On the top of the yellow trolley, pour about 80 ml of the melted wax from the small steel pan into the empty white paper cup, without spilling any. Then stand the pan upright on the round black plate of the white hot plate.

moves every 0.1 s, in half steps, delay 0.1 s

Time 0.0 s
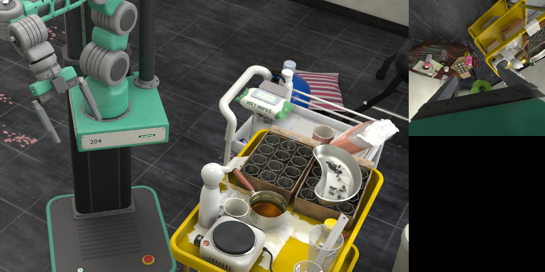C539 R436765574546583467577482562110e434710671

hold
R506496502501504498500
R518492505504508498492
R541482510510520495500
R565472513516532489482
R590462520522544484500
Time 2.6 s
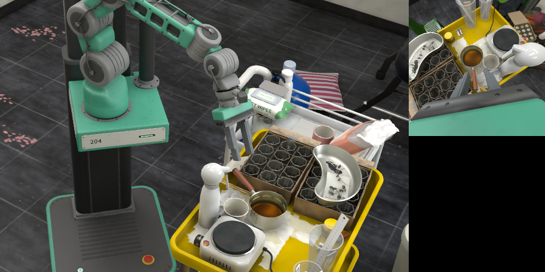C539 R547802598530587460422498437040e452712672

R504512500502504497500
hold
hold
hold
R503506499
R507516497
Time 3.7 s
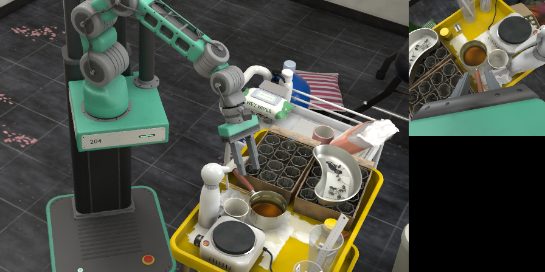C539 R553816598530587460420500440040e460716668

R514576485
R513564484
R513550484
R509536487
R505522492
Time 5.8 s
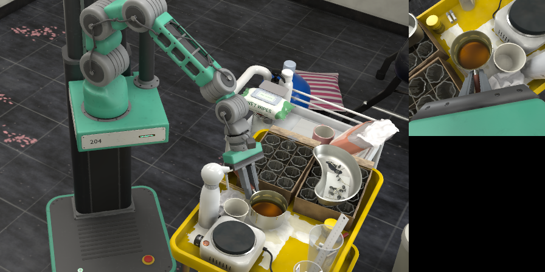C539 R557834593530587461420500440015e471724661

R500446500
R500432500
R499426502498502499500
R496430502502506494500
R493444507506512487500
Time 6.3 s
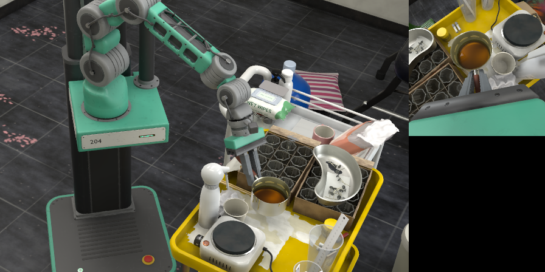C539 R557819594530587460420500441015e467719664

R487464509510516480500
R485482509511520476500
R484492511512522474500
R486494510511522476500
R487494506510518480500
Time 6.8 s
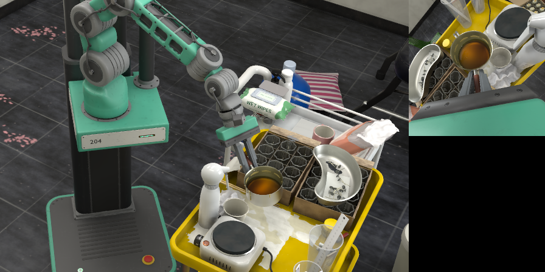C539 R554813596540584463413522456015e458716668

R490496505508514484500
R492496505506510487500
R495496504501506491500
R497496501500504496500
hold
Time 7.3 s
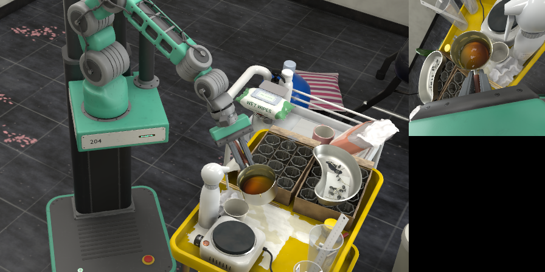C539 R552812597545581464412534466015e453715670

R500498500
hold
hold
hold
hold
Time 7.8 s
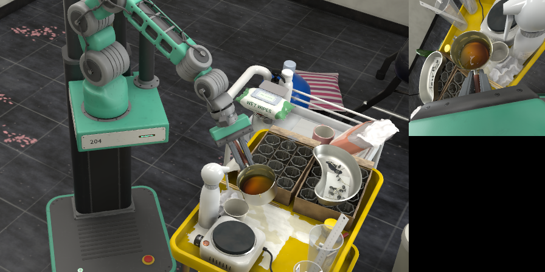C539 R552812597545582464412534467015e453715670

hold
hold
hold
hold
hold
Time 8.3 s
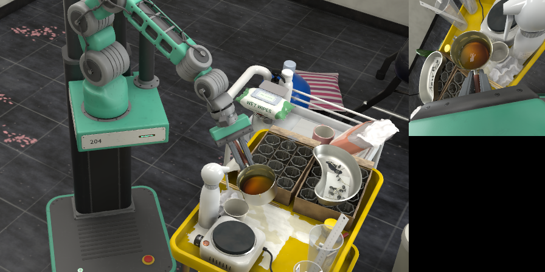C539 R552812597545582464412534467015e453715670

hold
R498498499499500494500
R497498498501500491500
R494500498503500488500
R494502498504500486500
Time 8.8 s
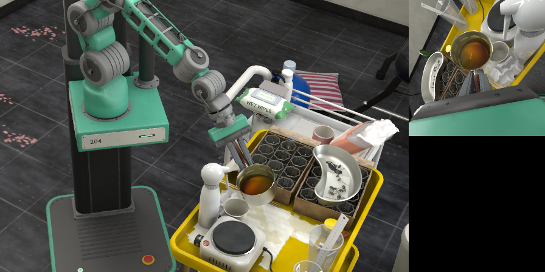C539 R551812597548580465414538467015e452715670

R492502497505500484500
R494498498505500482500
R495496497505500482500e488506504
R496494500505500484500
R497494498503500488500
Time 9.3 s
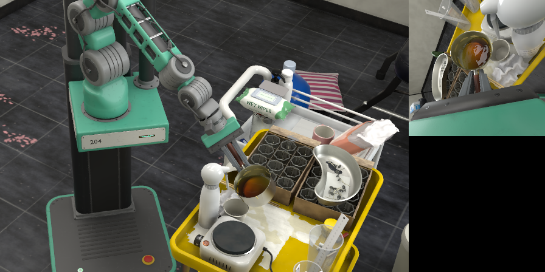C539 R550813596560574469420552469015e449715670

R498496499503500492500
R500498500502500494500
R498496499
R497498501500500496500
hold
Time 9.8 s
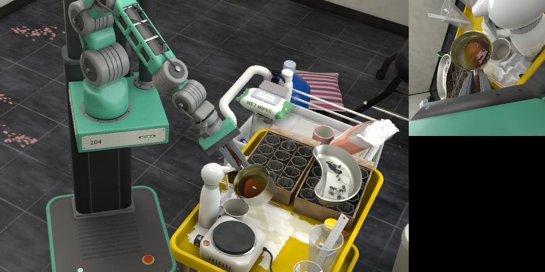C539 R549812596564571471423557471015e448716670

R500498500
R500496500
R500496500498500496500
hold
hold
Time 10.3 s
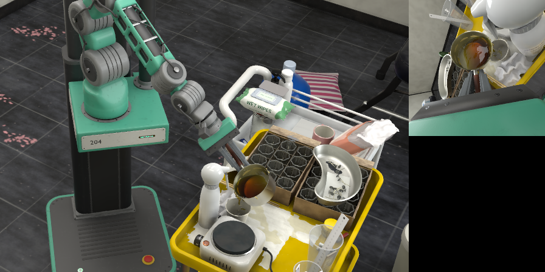C539 R549812596566570471425559471015e448716670

hold
hold
hold
R500496500500500496500
R502496501502500494500
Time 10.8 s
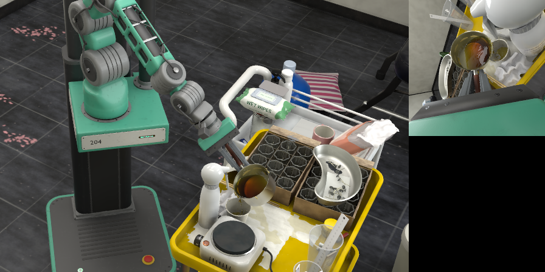C539 R550812596566569472425560471015e448716670

R502498501
R505498503500500496500
hold
R502498501499500497500
R500498500499500497500
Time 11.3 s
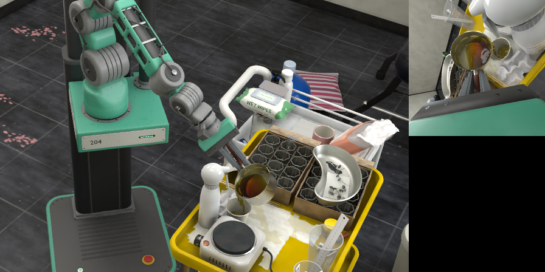C539 R550812597568568473427562472015e448716670

R500498500500500496500
hold
R497498501500500496500
hold
R498498499499500497500
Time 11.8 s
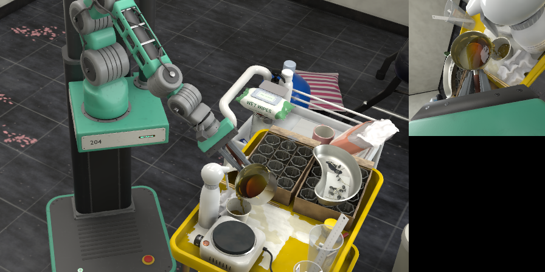C539 R550812597570566473429565473015e448716669

R500496500499500497500
hold
hold
hold
hold
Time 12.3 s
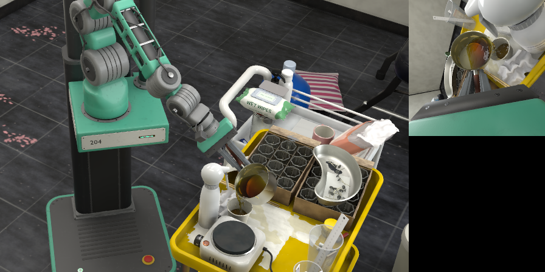C539 R550812597571566474429565473015e448716669

R498498499500500496500
R497498498500500493500
R497498498500500493500
R498496499502500494500
R497496501502500494500
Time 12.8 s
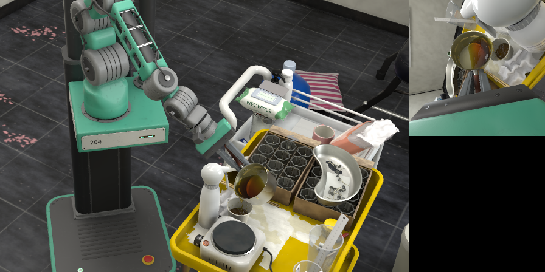C539 R550811597573563474432568474015e448717669

R498498499502500494500
R498498499
hold
hold
hold
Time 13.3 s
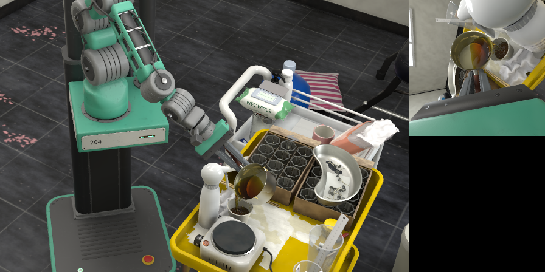C539 R550811596575561475434571475015e448717668

hold
R500498500499500497500
R502498501502500494500
R501498503502500494500
R502498501500500496500
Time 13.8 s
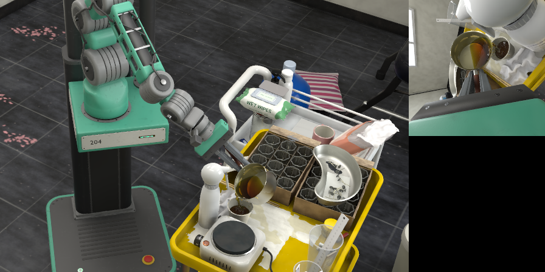C539 R550811597576560476436572475015e448717668

R503498502499500502500
R504500500495500508500
R506500502492500516500
R505500503490500520500
R505502503490500522500
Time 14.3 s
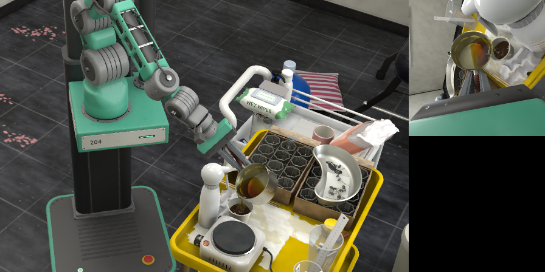C539 R551812597572565474430567473015e448717669

R505504503489500524500
R506504502488500526500
R506502502488500526500
R505504503490500522500
R507504504491500521500
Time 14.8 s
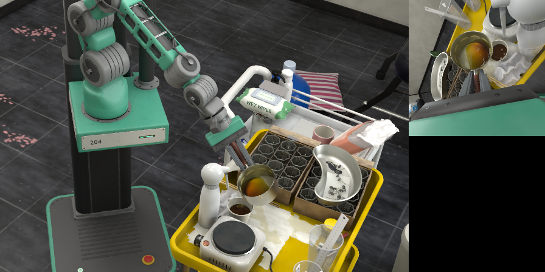C539 R552813598555577467417546469015e450715670

R506504502492500516500
R506502502493500515500
hold
hold
hold
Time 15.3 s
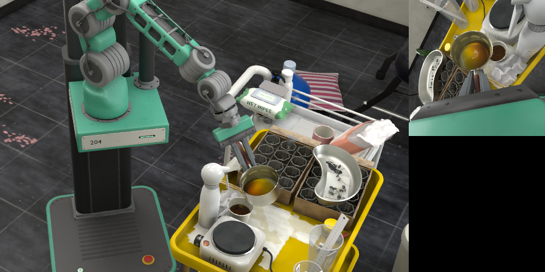C539 R554814598545582464412534467015e455716669

hold
hold
hold
hold
hold
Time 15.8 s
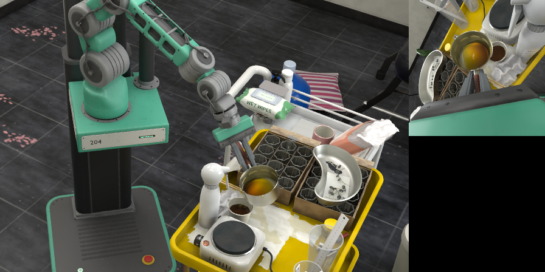C539 R554814598545581464412534467015e454716669

hold
hold
hold
hold
hold
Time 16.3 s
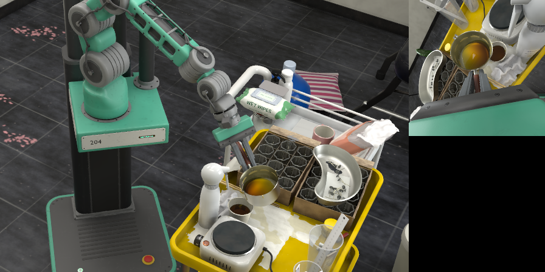C539 R554814598545581464412534467015e454716669

hold
hold
hold
hold
hold
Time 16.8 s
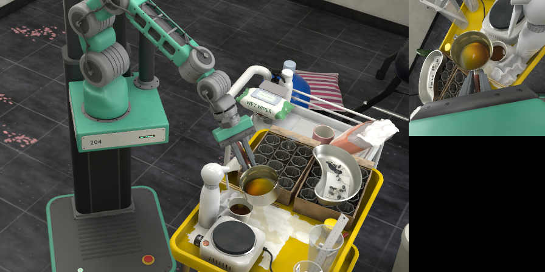C539 R554814598545581464412534467015e454716669

hold
hold
hold
hold
hold
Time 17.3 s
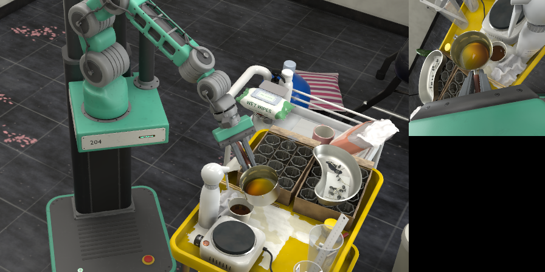C539 R554814598545581464412534467015e454716669

hold
hold
hold
hold
hold
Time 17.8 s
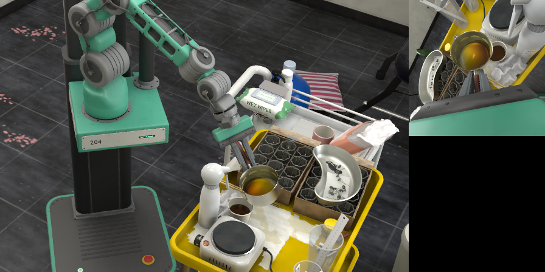C539 R554814598545581464412534467015e454716669

hold
hold
hold
hold
hold
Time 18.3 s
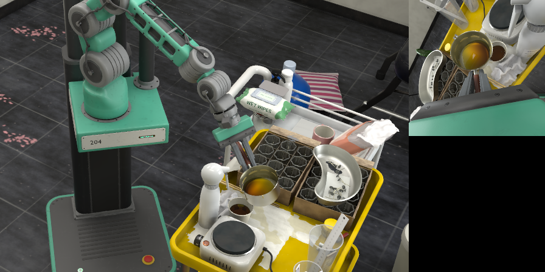C539 R554814598545581464412534467015e454716669

hold
hold
hold
hold
hold
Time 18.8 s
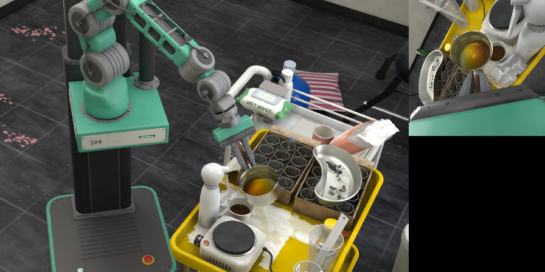C539 R554814598545581464412534467015e454716669

hold
hold
hold
R499496497497496501500
R497492493498492503500
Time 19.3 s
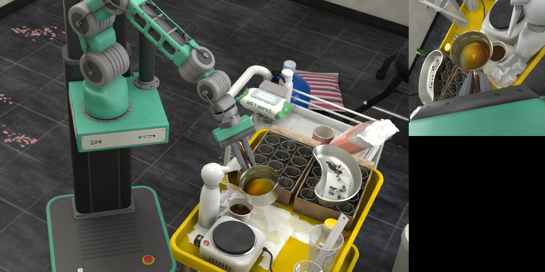C539 R554814598546581464412534467015e454716669

R497482486496488507500
R496474476495482508500
R497464465492476512500
R499454454490472515500
R500446445487470516500
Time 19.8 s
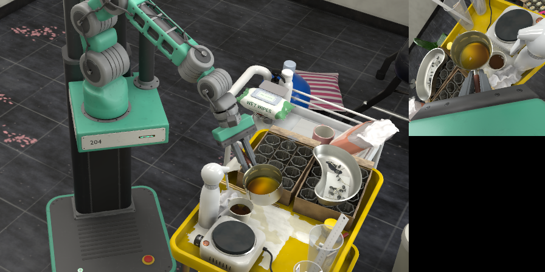C539 R553807591544584469417524449015e456715666

R498444437486470515500
R494446432487468513500
R489450429487468513500
R481462430487468509500
R474474433488466507500
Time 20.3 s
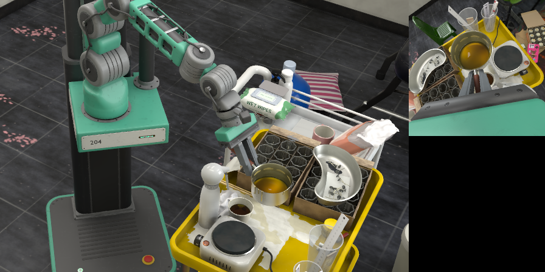C539 R551795575541587472432509427015e459715660

R465488437491464503500
R458502440493464503500
R453514448494464501500
R452520450494464501500
R451532454496464500500
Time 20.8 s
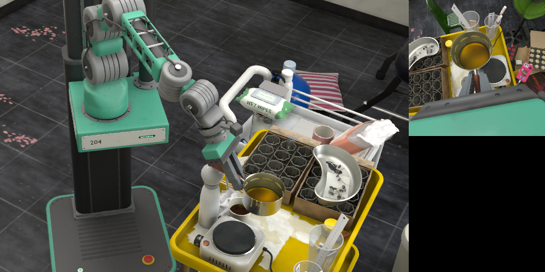C539 R541795560546587481460502408015e458719648

R451540459497464501500
R449546460497466501500
R452552464498468499500
R462552473498474499500
R474544481498480499500
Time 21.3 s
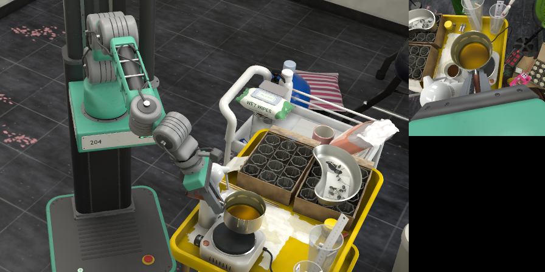C539 R528807550550587495490500400015e456728632

R483536489498488499500
R488530492501494498500
R495522497501496498500
R498516499
R500510500
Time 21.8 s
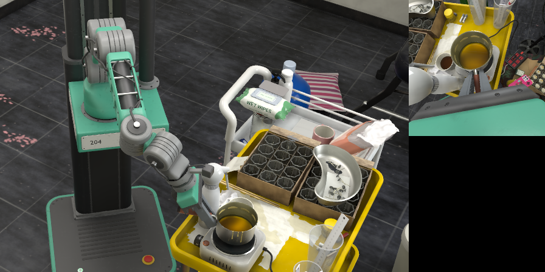C539 R525816547550587500499500400015e455734625

R500506500
hold
hold
hold
hold
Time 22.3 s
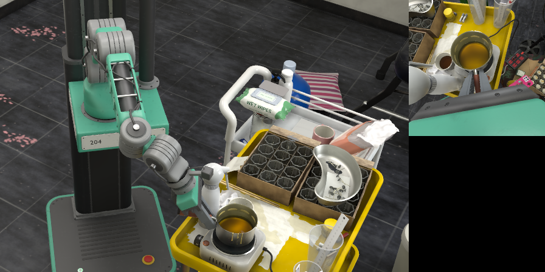C539 R525816547551586500499500400015e455735624

hold
hold
hold
hold
hold
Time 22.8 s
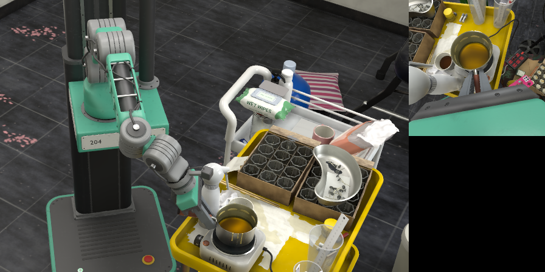C539 R525816547551586500499500400015e455735624

hold
hold
hold
hold
hold
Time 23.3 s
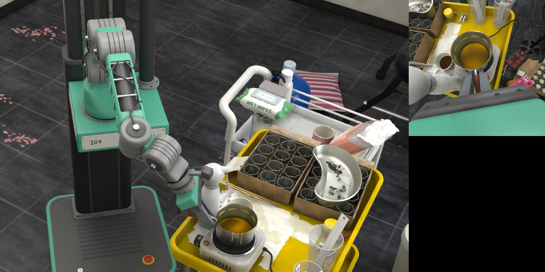C539 R525816547551586500499500400015e455735624

hold
hold
hold
hold
hold
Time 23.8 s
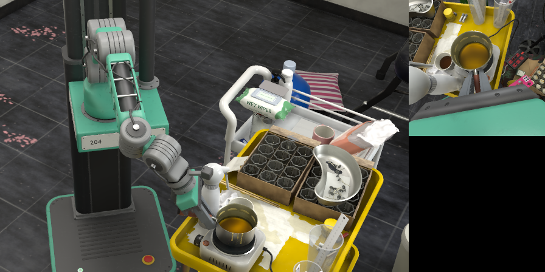C539 R525816547551586500499500400015e455735624

hold
hold
hold
hold
hold
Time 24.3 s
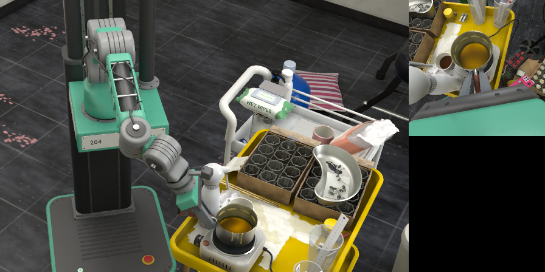C539 R525816547551586500499500400015e455735624

hold
hold
hold
hold
hold
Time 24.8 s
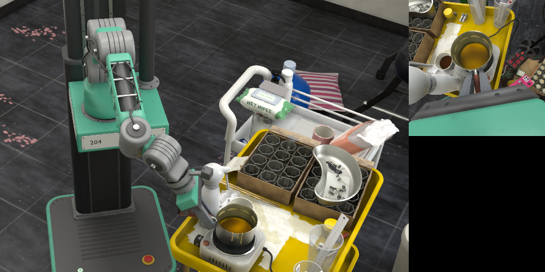C539 R525816547551586500499500400015e455735624

hold
hold
hold
R500502500499500502518
hold
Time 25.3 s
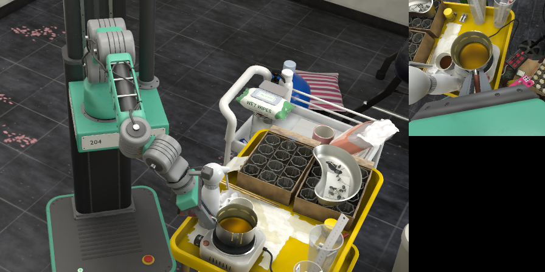C539 R525816547551586500499500400015e455735624

hold
hold
hold
hold
R500498500
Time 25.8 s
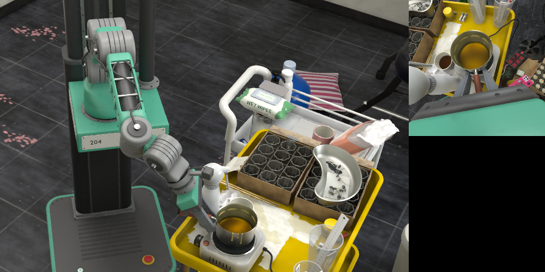C539 R525817547550586499499500400033e455734625

R497490501
R493476500
R486454500
R478436500500500500508
R477416499
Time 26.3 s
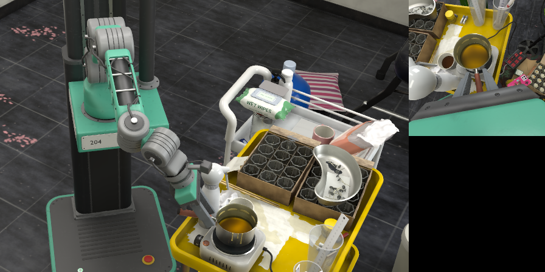C539 R523810547550586499499500400033e454733626

R478408500502500501514
R481410500
R484424502502498501516
R490448501
R493468500
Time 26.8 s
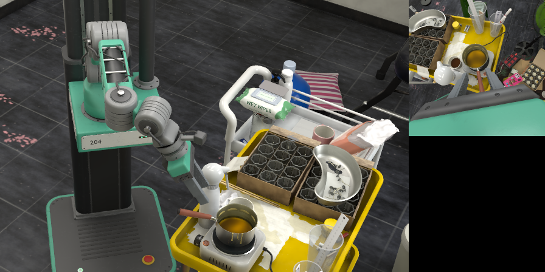C539 R518787547549587499499500400049e451729624

R497484501501500498500
hold
hold
hold
hold
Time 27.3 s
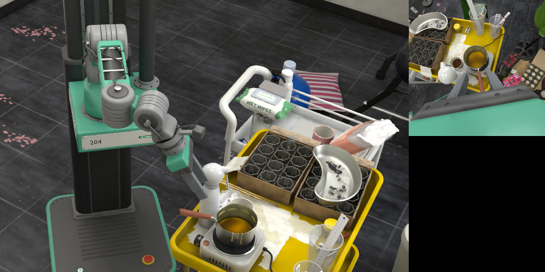C539 R518785547550587500499500400049e451729623

hold
hold
hold
hold
hold
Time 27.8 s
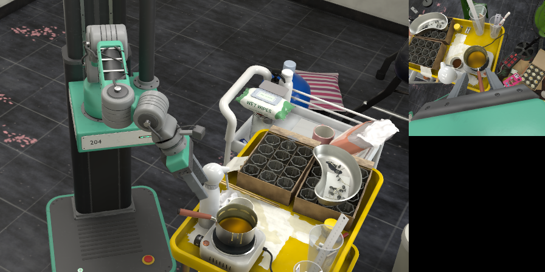C539 R518785547550587500499500400049e451729623

hold
hold
hold
hold
hold
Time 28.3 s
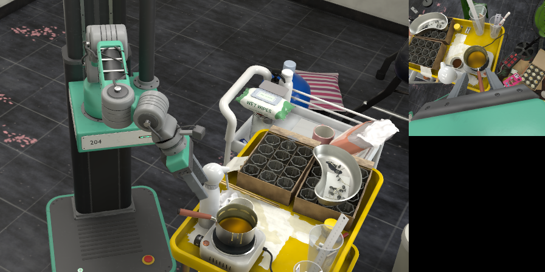C539 R518785547550587500499500400049e451729623

hold
hold
hold
hold
hold
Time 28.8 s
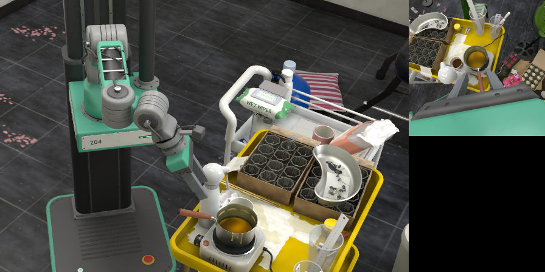C539 R518785547550587500499500400049e451729623

done
